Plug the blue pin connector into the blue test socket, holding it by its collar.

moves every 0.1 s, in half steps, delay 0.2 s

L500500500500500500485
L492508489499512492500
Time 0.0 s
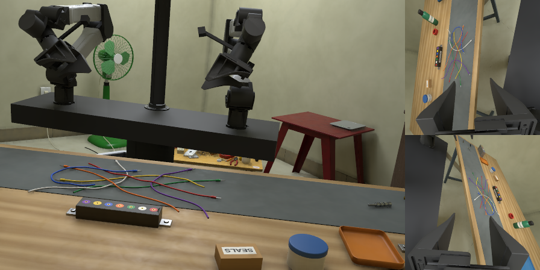C516 R417543565563556446464459416075 L508544546457578455487544589075

L481522473496532480500
L464540452496556468500
L451552436495572460500
L441554426492582459500
L436550419489586461500
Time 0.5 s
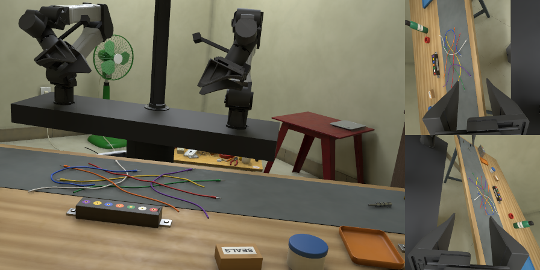C516 R417544565563556446464459416075 L503550540458583464514545588060

L433554417491588461500
L433562417493590463500
L435562423493592465500
L439562426494594467500
L443560433496594468500
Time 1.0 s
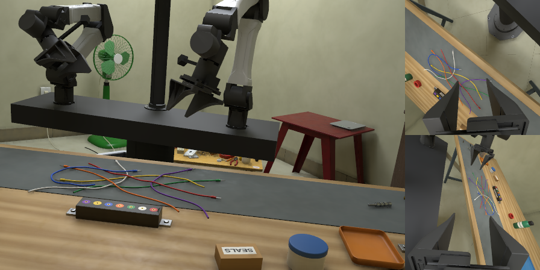C516 R417543565563556446464459416075 L489563522468593484578535551060

L446560439500594469500
L451558446503592471500
L458556449503594471500
L463556456505594473500
L469554463507598472500
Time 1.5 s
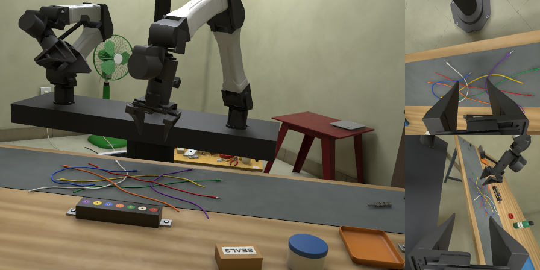C516 R417543565563556446464459416075 L475575506485599499597515480060

L474552472507592474500
L483544485508584476500
L488534492508568480500
L493526497507552484500
L496520501504532489500
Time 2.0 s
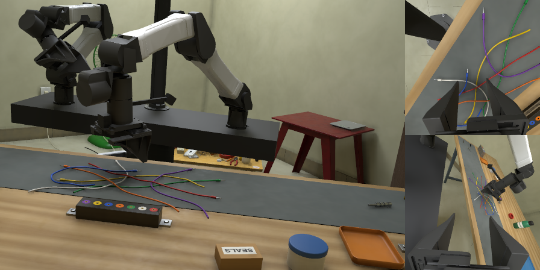C516 R417543565563556446464459416075 L469585498507600505561500421060

L498512502503516493500
hold
L500506500502504498500
L500508502
hold
L500508502502502498464
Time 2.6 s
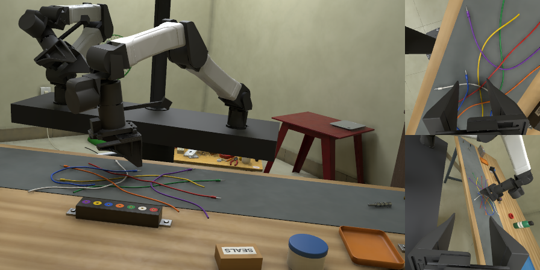C516 R417543565563556446464459416075 L469587498513599506546500411060

L499520514502500500500
L492538534504494499500
L493548540506492501500
L492540524502494502500
L491528508
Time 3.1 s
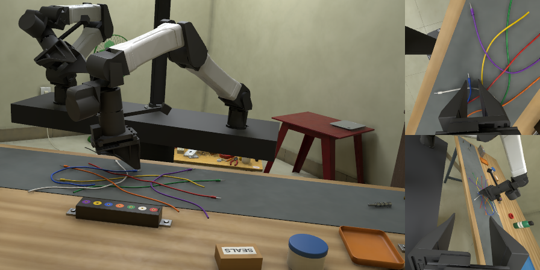C516 R417543565563556446464459416075 L469593501513599509548501412024

L493528505
L493530505
L493530505501500504476
hold
hold
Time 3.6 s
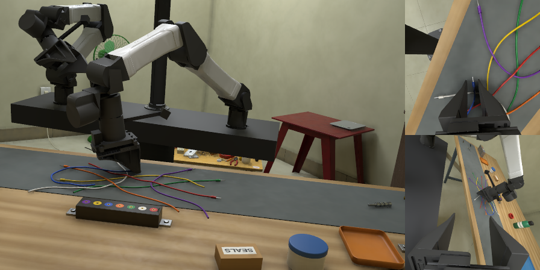C516 R417543565563556446464459416075 L468595502513599508549501413022

hold
hold
L493520503503514504500
L492502500501538506500
L491492496500564510500
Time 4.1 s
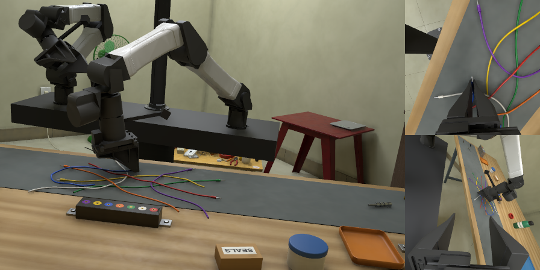C516 R417543565563556446464459416075 L468595502513599507548500412005

L489490494498582513500
L488488492496592513500
L486486490494596511500
L488486488494596509500
L490488490493596505500
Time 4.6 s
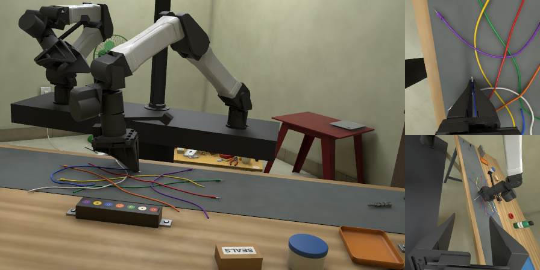C516 R417543565563556446464459416075 L469595502511599502493503400005

L492490491493596503500
L493494493492596501500
L495494495492590500500
L499496494491582498500
L501494494493566495500
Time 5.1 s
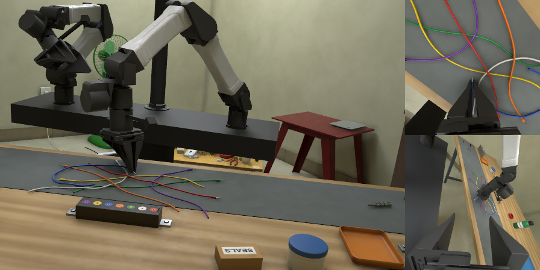C516 R417543565563556446464459416075 L467595499505600493425499433005

L501494496493550497517
L502494500496532499500
hold
L502494500498506500500
hold
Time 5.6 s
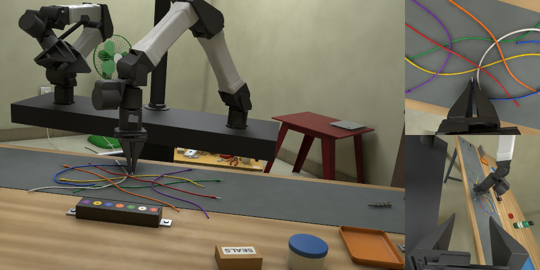C516 R417543565563556446464459416075 L467595499503599487404499471005

L500494498498502500500
L500494498498502500518
L500486498497490496500
L485474495495474495500
L485468497489458486500
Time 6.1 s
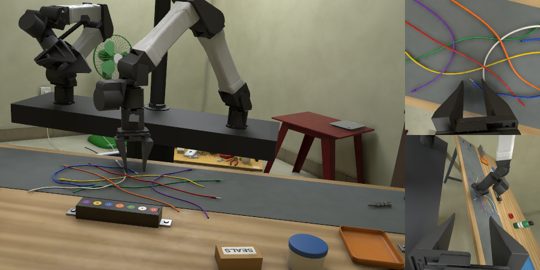C516 R417544565563556446464459416075 L469595500506599487404503471040

L490474500483446477500
L498488509478440472500
L502496510474440470500
L503502507469446473500
L501502506467454478500
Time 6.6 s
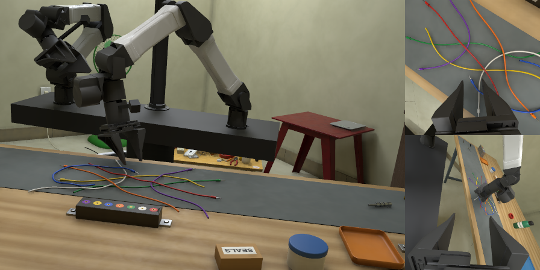C516 R417543565563556446464459416075 L468589500526595482423509436040

L501502506470464481500
L499500506475474486500
L499502504484484489500
hold
hold
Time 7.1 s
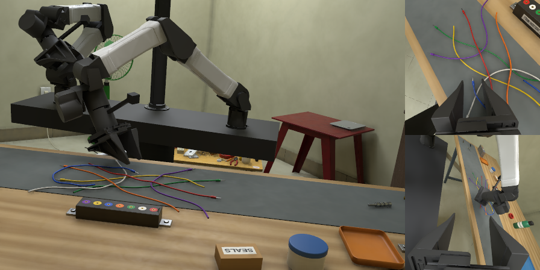C516 R417543565563556446464459416075 L468588501546585473449501414040

hold
L499518506500496498478
L502532512500492500500
L502536512500492500500
L500532508
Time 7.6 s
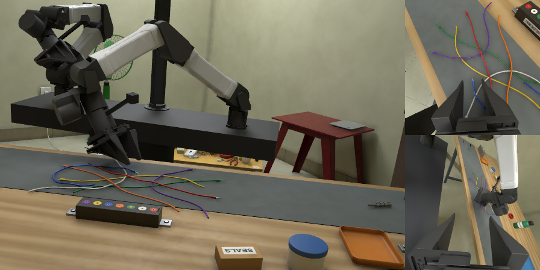C516 R417543565563556446464459416075 L468589501548583473452500412029

L499528506
L501526506
hold
hold
hold
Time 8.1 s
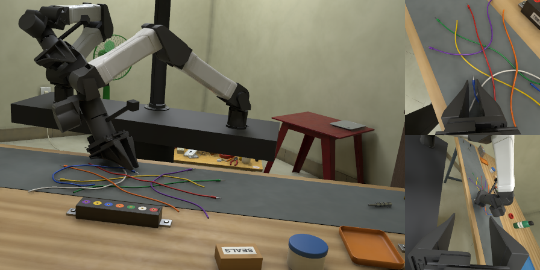C516 R417543565563556446464459416075 L468593501548584474454499411018

L501522506
L499528506502498500500
L498532509504498501500
L496538511507498503500
L494540513
L494542513507498503482
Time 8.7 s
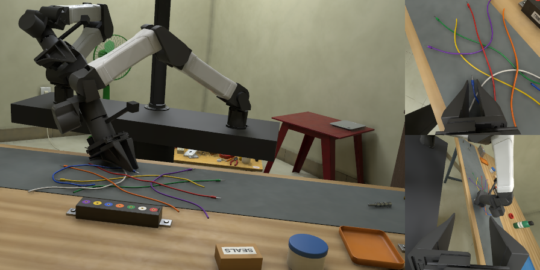C516 R417543565563556446464459416075 L468594501548584474454499411018

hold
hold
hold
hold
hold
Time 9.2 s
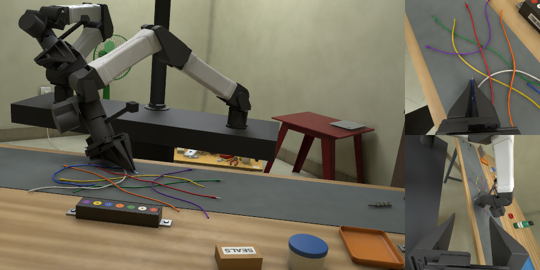C516 R417543565563556446464459416075 L467594501547584472454496411005

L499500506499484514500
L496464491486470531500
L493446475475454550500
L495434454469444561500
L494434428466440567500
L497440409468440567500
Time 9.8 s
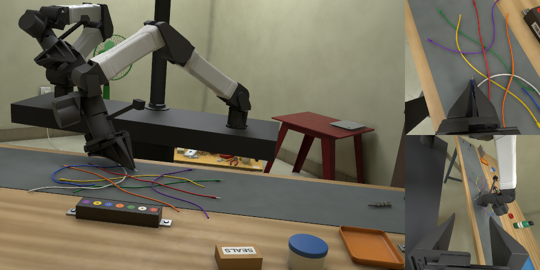C516 R417543565562556446464459416075 L468591499540587472469485406005

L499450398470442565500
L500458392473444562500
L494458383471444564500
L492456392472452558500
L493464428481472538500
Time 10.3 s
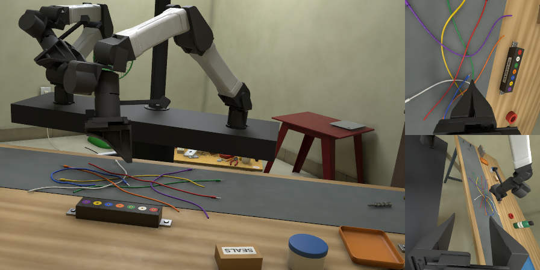C516 R417543565563556446464459416075 L468582479510592463528461412000

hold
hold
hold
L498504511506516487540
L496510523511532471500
